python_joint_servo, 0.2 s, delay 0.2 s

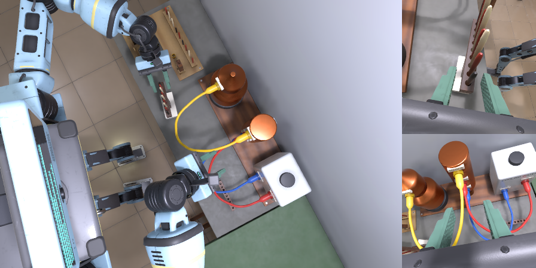R joints 139 26 -91 114 -103 79 79, 499 -33 1188, 64 16 -75, 22 -97 -1, 44. L joints 108 80 -98 117 -54 57 -70, 392 267 972, -1 -71 -71, -100 2 -1, 39. Torso joints 449. Camera 469 7 2004, 1 6 -100, 97 -26 0
right.servo_j([2.432, 0.454, -1.593, 1.985, -1.791, 1.387, 1.372])
right.gripper.move(0.044)
left.servo_j([1.878, 1.396, -1.705, 2.044, -0.940, 1.000, -1.218])
left.gripper.move(0.039)
torso.move(0.449)

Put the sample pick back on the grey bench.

left.servo_j([1.896, 1.422, -1.683, 2.032, -0.917, 1.051, -1.229])
left.gripper.move(0.044)
